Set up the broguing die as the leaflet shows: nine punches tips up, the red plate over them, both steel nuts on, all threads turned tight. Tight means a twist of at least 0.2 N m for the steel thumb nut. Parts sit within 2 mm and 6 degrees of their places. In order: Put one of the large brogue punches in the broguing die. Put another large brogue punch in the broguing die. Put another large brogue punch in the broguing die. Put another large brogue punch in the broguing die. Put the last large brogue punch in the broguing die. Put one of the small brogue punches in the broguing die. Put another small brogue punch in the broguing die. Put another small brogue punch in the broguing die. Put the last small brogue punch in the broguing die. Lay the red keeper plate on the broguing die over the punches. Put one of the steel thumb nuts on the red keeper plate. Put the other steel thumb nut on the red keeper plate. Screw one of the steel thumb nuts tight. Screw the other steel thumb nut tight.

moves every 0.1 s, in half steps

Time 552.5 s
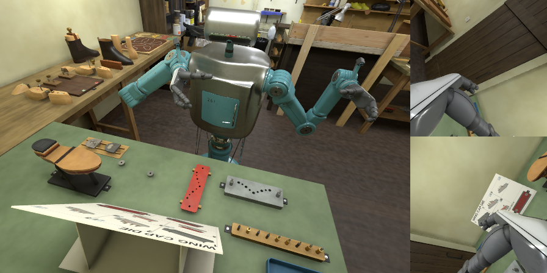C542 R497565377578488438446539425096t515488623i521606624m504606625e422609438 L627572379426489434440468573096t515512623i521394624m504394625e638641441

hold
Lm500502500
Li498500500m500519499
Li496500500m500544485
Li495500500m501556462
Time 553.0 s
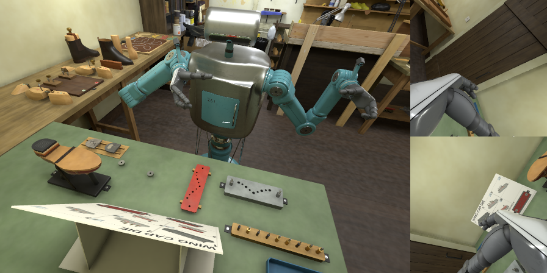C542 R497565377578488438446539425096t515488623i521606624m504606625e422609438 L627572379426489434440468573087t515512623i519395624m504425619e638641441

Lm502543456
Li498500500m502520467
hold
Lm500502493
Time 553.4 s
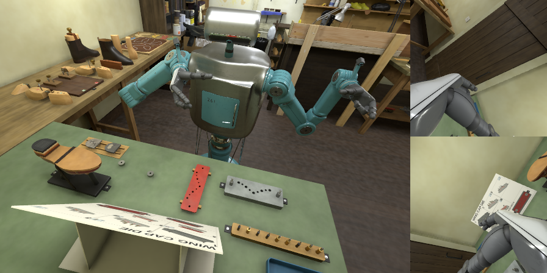C542 R497565377578488438446539425096t515488623i521606624m504606625e422609438 L627572379426489434440468573071t515512623i516395624m506457579e638641441

Lm500500495
hold
L496502496500502498500
L493502487499506494500
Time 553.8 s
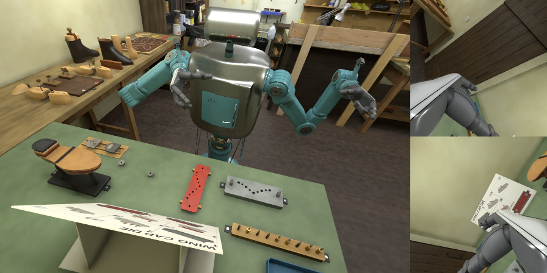C542 R497565377578488438446539425096t515488623i521606624m504606625e422609438 L627573379425490435440468574072t515512623i516395624m506456574e638641441

L488504479499508490500e502498480
L483506470498512486500e501498470
L476508463496516479500e502496466
L471508456497518475500e502494462
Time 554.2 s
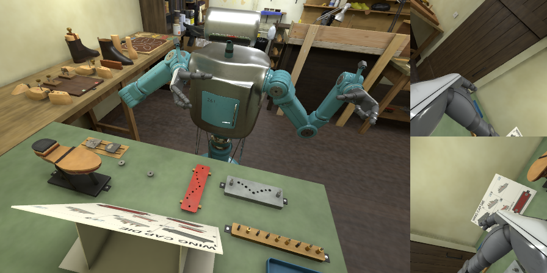C542 R497565377578488438446539425096t515488623i521606624m504606625e422609438 L622574372418499443444477580072t515512623i516395624m506456574e638641436

L463510450495520471500e501492456
L456514445494524467500e501490452
L450516440494526463500e500488448
L445518438492528459500e500482444
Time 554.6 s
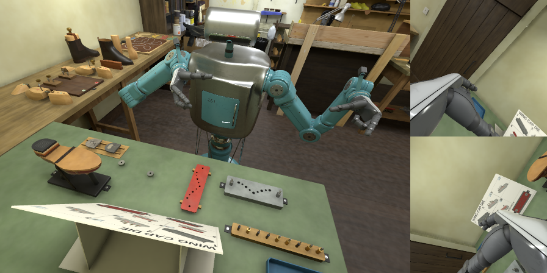C542 R497565377578488438446539425096t515488623i521606624m504606625e422609438 L612578361411518458456493590072t515512623i516395624m506456574e638639426

L438520439489530455500e500480444
L432524438487530450500e498478443
L430528438488530446500e498472443
L430532442486532444500e498470445
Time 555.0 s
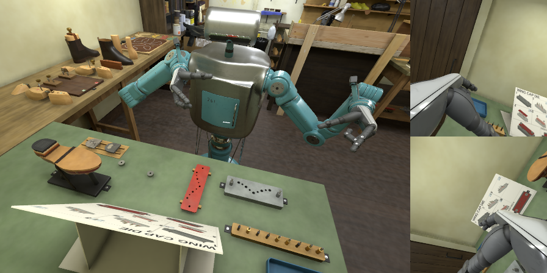C542 R497565377578488438446539425096t515488623i521606624m504606625e422608438 L598584349416548475479513597072t515512623i516395624m506456574e638634414

L434538446484532442500e500468450
L437542449485532440500e499466452
L443546453485532438500e499464456
L453550457485532438500e498464460
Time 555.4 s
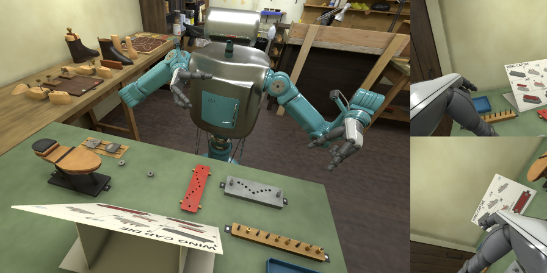C542 R497565377578488438446539425096t515488623i521606624m504606625e422608438 L586595339439578486512526596072t515512623i516395624m506456574e638626404

L462552460485532438500e500464466
L472552463487530440500e499464470
L481550468486528444500e501466476
L493550471488526446500e502470480
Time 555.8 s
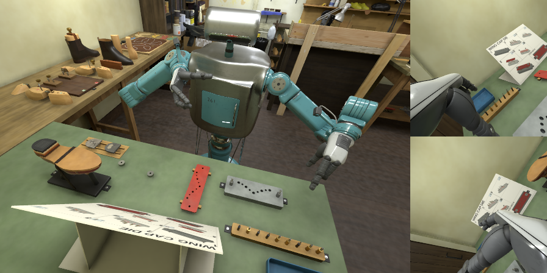C542 R497565377578488438446539425096t515488623i521606624m504606625e422608438 L583607331474596487543523587072t515512623i516395624m506456574e638618397

L501548474492524449500e502472482
L507542477493522453500
L510536481494520459500
L514532483496518465500
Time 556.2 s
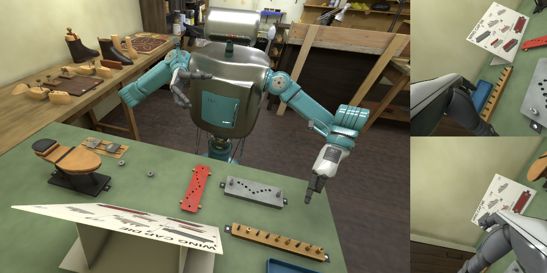C542 R497565377578488438446539425096t515488623i521606624m504606625e422609438 L585615326505599484562510578072t515512623i516395624m506456574e639613394

L513526487497514472500
L513520489498510478500
L511514493500508484500e504486498
L506508497499504490500
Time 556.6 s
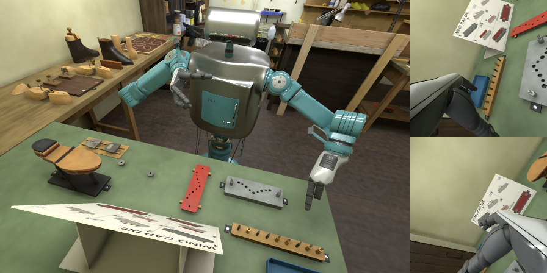C542 R497565377578488438446539425096t515488623i521606624m504606625e422609438 L588619324518597483568500573072t515512623i516395624m506456574e639610393

L502502498
L500502500500500500500
L500500500
hold
hold
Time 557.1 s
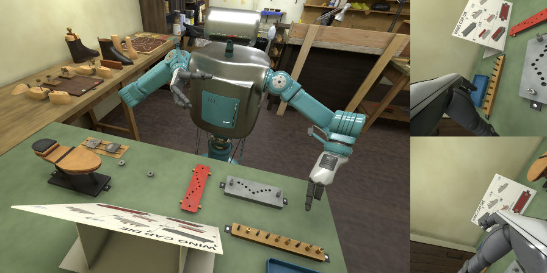C542 R497565377578488438446539425096t515488623i521606624m504606625e422609438 L589619324519597482568500573072t515512623i516395624m506456574e639610393

hold
R502502500502498500500
R506504503504496498500
R510508503506494497500e496498502
R513514506509490495500e493498505
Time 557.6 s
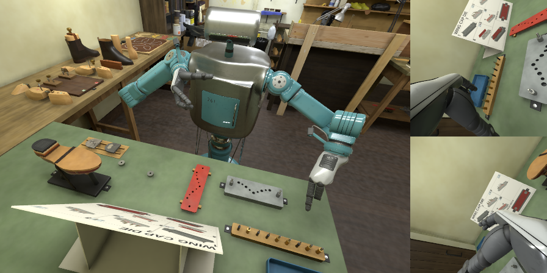C542 R499566377579488440449541425096t515488623i521606624m504606625e422608438 L589619324519597482568500573072t515512623i516395624m506456574e639610393

R515516506511486493500e491496509
R517520508515484492500e489496509
R521522512519482490500e489494509
R524524517522480486500e487494511
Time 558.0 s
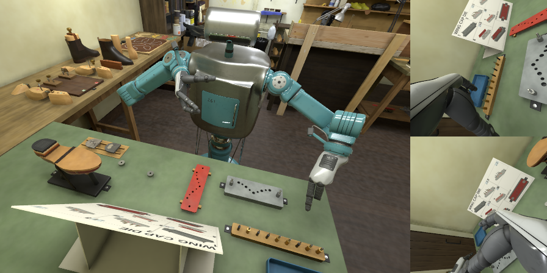C542 R503570379585489448460552425096t515488623i521606624m504606625e419608440 L589619324519597482568500573072t515512623i516395624m506456574e639610393

R524522519526478483500e486492515
R524524523530476479500e484492516
R525520529533476475500e482490518
R523518531535476474500e482490518
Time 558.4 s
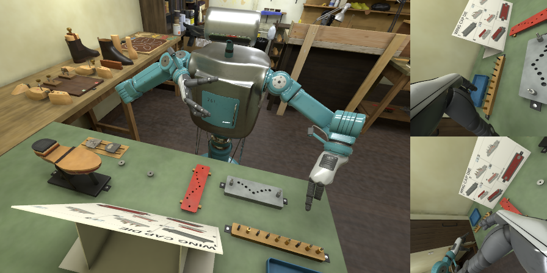C542 R508575385590486460481572433096t515488623i521606624m504606625e416606443 L589619324519597482568500573072t515512623i516395624m506456574e639610393

R521510532538476470500e482488520
R516506534542478464500e481488522
R512498536547480459500e481488524
R506488533551482455500e481488526
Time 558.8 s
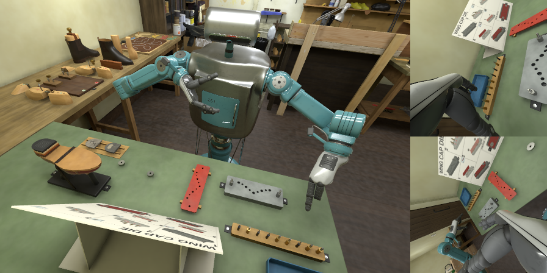C542 R512575392591473468512590457096t515488623i521606624m504606625e412604448 L589619324519597482568500573072t515512623i516395624m506456574e639610393

R501478530554484452500e481486526
R495470524556488448500e481486528
R486462515558490446500e481486528
R475456505561494442500e483486530
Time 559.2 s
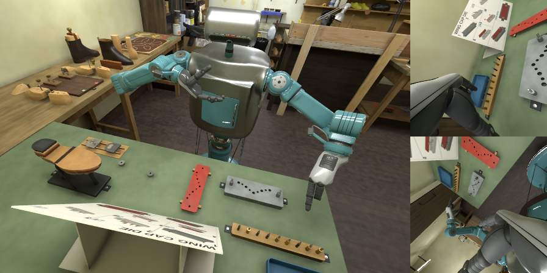C542 R510569397580455461548588497096t515488623i521606624m504606625e408600453 L589619324519597482568500573072t515512623i516395624m506456574e639610393

R465452492563500439500e482488532
R456450481566504435500e482488534
R445452470568506433500e484488532
R432456460568510431500e484488534
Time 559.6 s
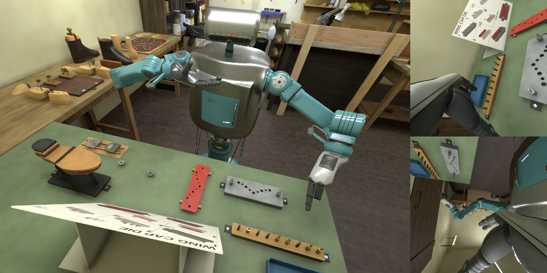C542 R500558392555448435582550529096t515488623i521606624m504606625e405597460 L589619324519597482568500573072t515512623i516395624m506456574e639610393

R421466451568514431500e486488535
R410476444570518431500e486488537
R402490441570520429500e488488537
R396504442568524429500
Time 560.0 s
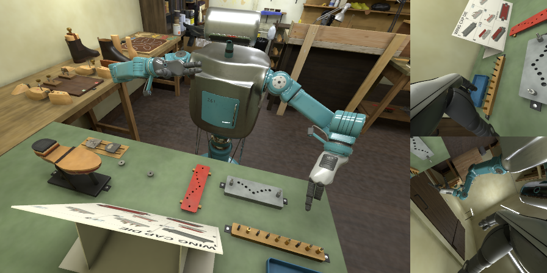C542 R480554380523468408595488528096t515488623i521606624m504606625e402595468 L589619324519597482568500573072t515512623i516395624m506456574e639610393

R391520446568526431500
R392536454568526431500
R394548462568526431500e492490537
R396558474566528433500e494494536
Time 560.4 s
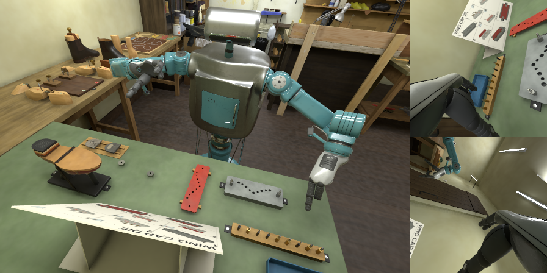C542 R457562369499512401577437491096t515488623i521606624m504606625e400592476 L589619324519597482568500573072t515512623i516395624m506456574e639610393

R403568485563528437500e496492534
R412574496561528438500e496490536
R424576510559526438500e498490532
R436576519557524440500
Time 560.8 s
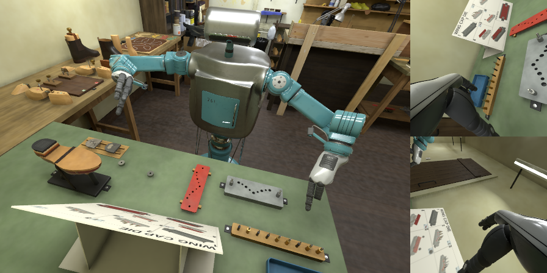C542 R438579369497556417538424447096t515488623i521606624m504606625e399590484 L589619324519597482568500573072t515512623i516395624m506456574e639610393

R447574528555522444500
R458570536552520447500
R467564541550518451500
R477556544545518455500
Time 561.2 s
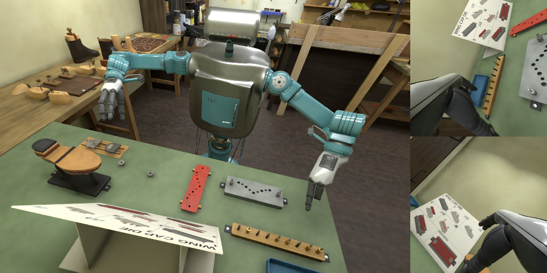C542 R429595377513581443501443418096t515488623i521606624m504606625e399589490 L589619324519597482568500573072t515512623i516395624m506456574e639610393

R485548545543516456500
R493542544539512460500
R497534542534510464500
R500526540530510467500
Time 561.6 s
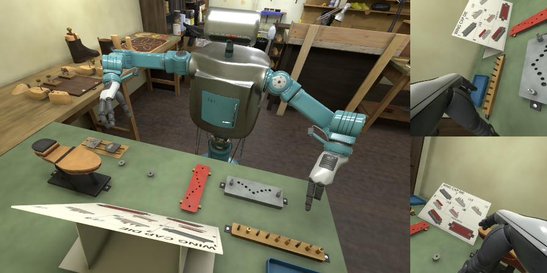C542 R428604387534587465479471407096t515488623i521606624m504606625e399588495 L589619324519597482568500573072t515512623i516395624m506456574e639610393

R502520536527508471500
R504516533523506474500
R505512527518504480500
R504508523516504484500
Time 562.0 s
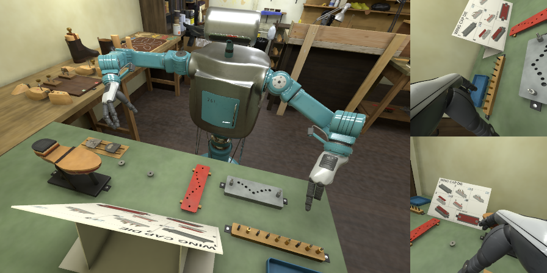C542 R429608395549584478470492405096t515488623i521606624m504606625e400588498 L589619324519597482568500573072t515512623i516395624m506456574e639610393

R502506516511502487500
R503504510507500493500
R502502504504500496500
hold
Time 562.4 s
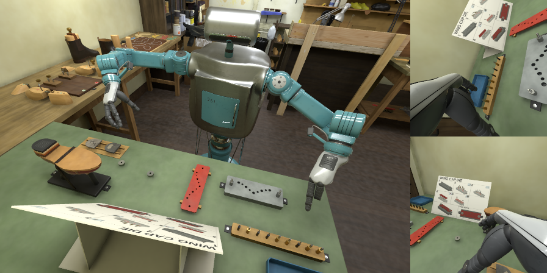C542 R430608397554582482469500405096t515488623i521606624m504606625e400588499 L589619324519597482568500573072t515512623i516395624m506456574e639610393

R500500500
hold
hold
B500498501
B501489504
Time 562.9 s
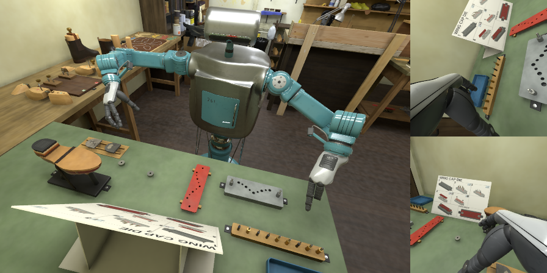C542 R430608397555582483469500405096t515488623i521606624m504606625e399588499 L589619324519597482568500573072t515512623i516395624m506456574e639610393

B501476508
B502463512
B503453515
B504445518
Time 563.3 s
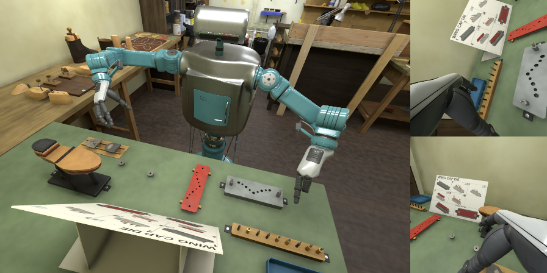C542 R419608399555582484472500404096t515488623i521606624m504606625e385588499 L580619331519597483566500575072t515512623i516395624m506456574e628610401

B504440520
B504439521
B504440521
B504444519
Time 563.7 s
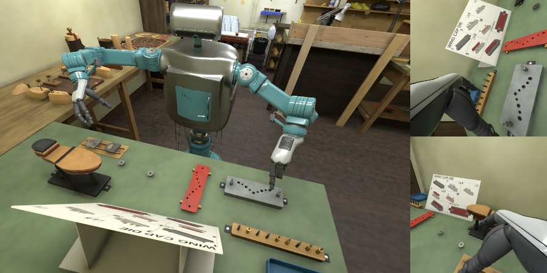C542 R399608400556582488479500402096t515488623i521606624m504606625e359588498 L564619343520597484561500579072t515512623i516395624m506456574e608610416

B503451517
B502460514
B502472510
B501485505
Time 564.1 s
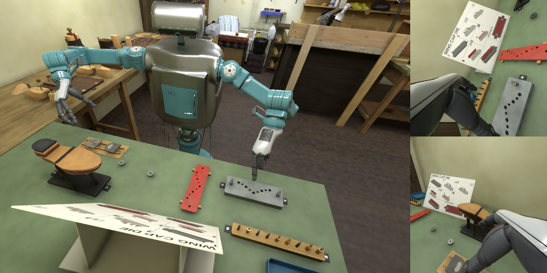C542 R385608400557582490483500401096t515488623i521606624m504606625e341588496 L553619350521597485557500582072t515512623i516395624m506456574e594610425

hold
hold
hold
hold
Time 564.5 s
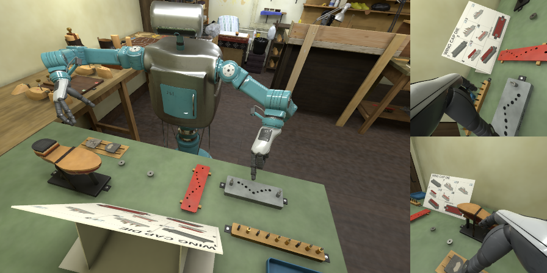C542 R385608400556582491483500401096t515488623i521606624m504606625e340588496 L553619350521597485557500582072t515512623i516395624m506456574e593610425

hold
hold
hold
L507504495496496496500t500495501i499504501
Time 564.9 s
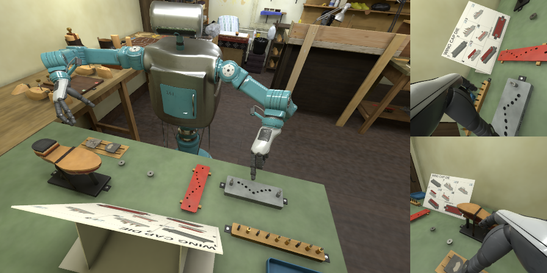C542 R385608400556582490483500401096t515488623i521606624m504606625e340588496 L553619350521597485557500582072t515512623i516395624m506456574e593610425

L513510489493492489500t500490501i499510501
L520514484488488485500t500488501i500511501
L524516481486484480500t500487500i500513500
L527520477484482478500t500488500i500513500
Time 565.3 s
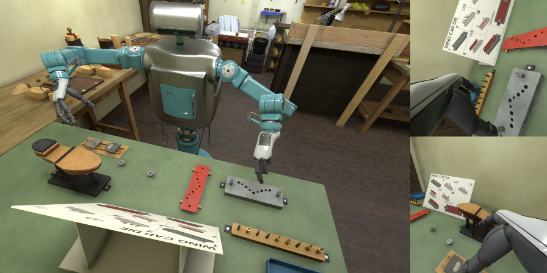C542 R385608400556582490483500401096t515488623i521606624m504606625e340588496 L558622346535592480548501587050t515498624i515409625m506456574e593610426

L529522475484480478500t500487500i500513500
L529522477484482478500t500486500i500513500
L529520477482482478500t500487500i500512500
L527520477482482478500t500490500i500512500
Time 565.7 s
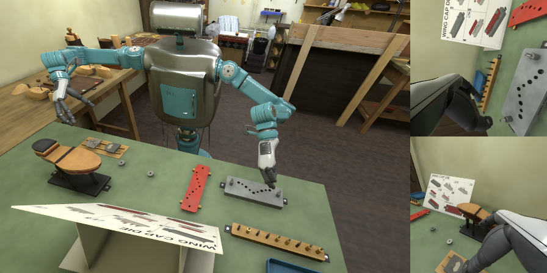C542 R385608400556582490483500401096t515488623i521606624m504606625e340588496 L564626341551582475536505593027t515482624i515425625m506456574e593612427

L527520477484482478500t500491500i500511500
L520516482490486483500t500492500i500505500
L513510489493492489500t500498500i500504500
L507504495t500497500
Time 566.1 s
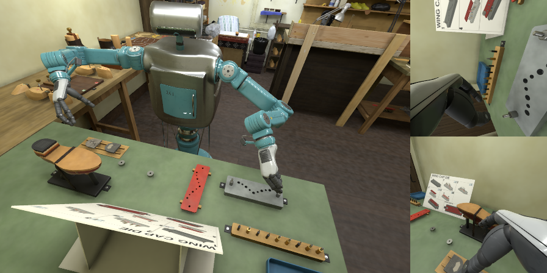C542 R385608400556582491483500401096t515488623i521606624m504606625e340588496 L569629338562574475529508595016t515475624i515433625m506456574e591615426

L502502498498498498500i500503499
Lt501490498i501511498m500500498
Lt500499500i500501500m500500501
Lt501492498i501506498m500500499
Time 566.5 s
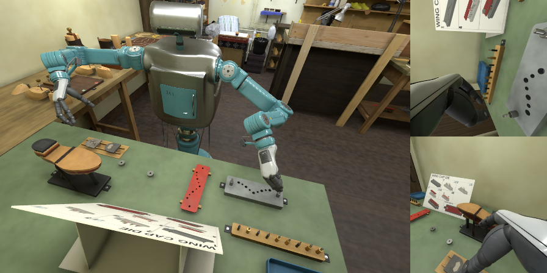C542 R385608400556582491483500401096t515488623i521606624m504606625e340588496 L569629338562574475528509595008t516470624i516438625m506457574e590615426

Lt499503501i499495501m500500501
hold
Lt499504501
hold
hold
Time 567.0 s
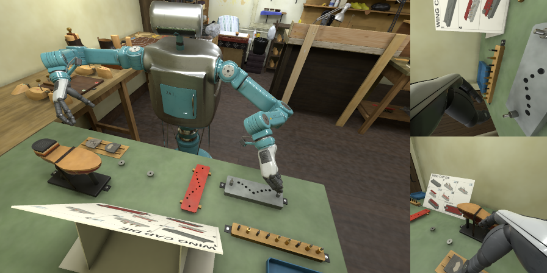C542 R385608400556582491483500401096t515488623i521606624m504606625e340588496 L569629338562574475529509595012t515472624i515435625m506456574e590615426

hold
L513502477500502500500t500498500i500501500
L525506453500506500500t500495499i500503499m500500499
L538510430500508500500t500498500i500501500m500500501
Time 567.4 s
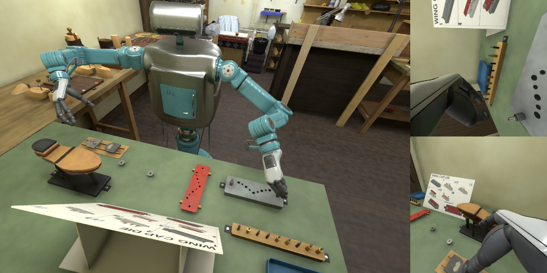C542 R385608400556582490483500401096t515488623i521606624m504606625e340588496 L572630331562574473531508595008t515470624i515437625m506456574e590615424

L546512415498508500500t500497499i500502499m500500499
L549512407498510502500t501495499i501505499m500500497
L551514405498510500500t500501500i500500501m499500500
L551514405498510500500t500499500i500501500m500500501
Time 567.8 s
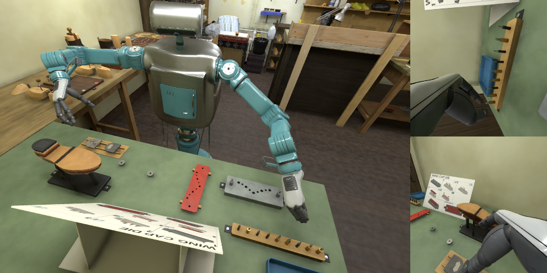C542 R385608400556582490483500401096t515488623i521606624m504606625e340588496 L582633312560574469537509593005t516468623i516438625m506457573e583615417

L548516409498510500500t499503501i499497501
L541520422498508500500
L533528439498506500500
L520540464t500501500
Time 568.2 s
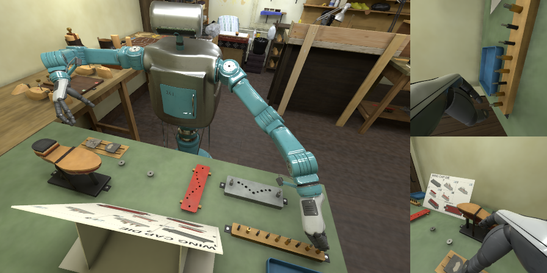C542 R384608400556582490483500401096t515488623i521606624m504606625e340588496 L590638297558574466541509591008t515470624i515437625m506456574e573612406

L508548483
L503546494
L500534498t500497500i500503500
L500520500t500496500i500505500
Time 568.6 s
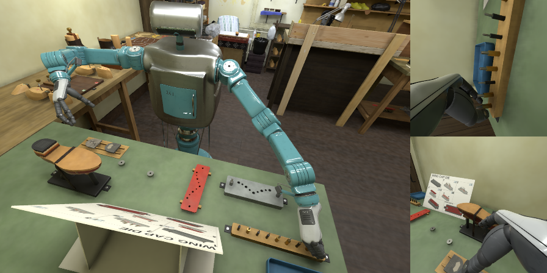C542 R385608400556582490483500401096t515488623i521606624m504606625e340588496 L591646295558574466541510591007t515469624i515438626m506456574e569613404

L500508500t500496500i501505500
Lt500496500i501505500
Lt500496500i501505500
Lt500496500i500505500
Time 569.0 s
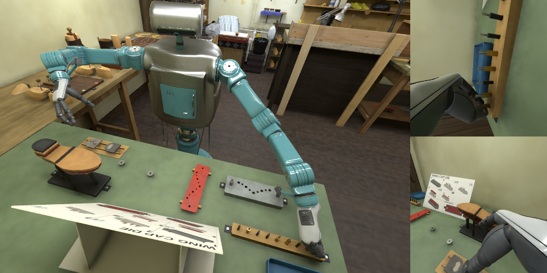C542 R385608400556582490483500401096t515488623i521606624m504606625e340588496 L591647295558574466541510591001t515465624i516443626m506456574e569613404

Lt500499499i500502499
Lt501495498i501506497m500500498
Lt501493498i501508497m500500497
Lt501492498i501507498
